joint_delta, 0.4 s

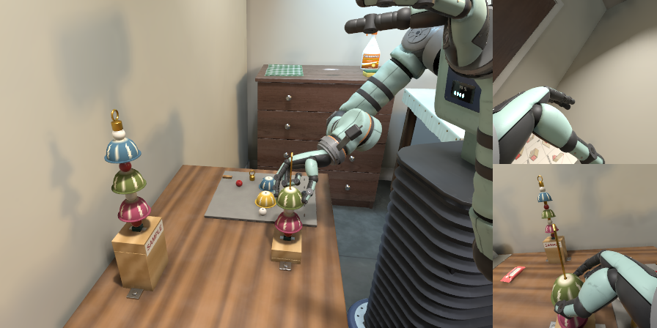R joints 47 14 -51 106 20 -95 149, 521 70 136, 43 65 -62, 84 -55 0, 29, tips 13 11 105, 12 68 105, 6 38 53. L joints 44 18 18 132 20 -81 105, 546 315 475, 94 -35 1, -33 -88 -34, 81, tips 13 10 103, 18 -89 104, 3 -90 105. Torso joints 233. Base. Camera 690 601 483, -13 -88 -45, -99 16 -1

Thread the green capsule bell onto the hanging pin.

R499501503504504497498508t500493500i500506500m500500501 L500500500500500501500500t500500500m500500500 B500500500
